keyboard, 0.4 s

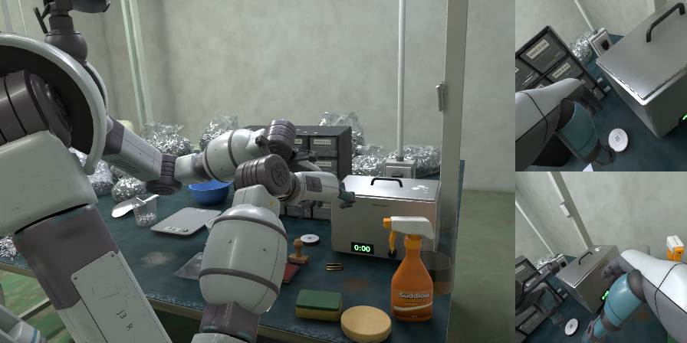R 114 350 973, 2 61 79, 100 0 -3, 113, tips 22 -8 153, 30 125 154, 6 125 154. L 121 446 1188, -2 100 0, -57 -1 -82, 80, tips 21 -8 153, 30 -108 155, 6 -108 154. Camera 1293, -2 27 96, 100 7 0

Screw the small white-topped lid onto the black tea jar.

L> f4 w1
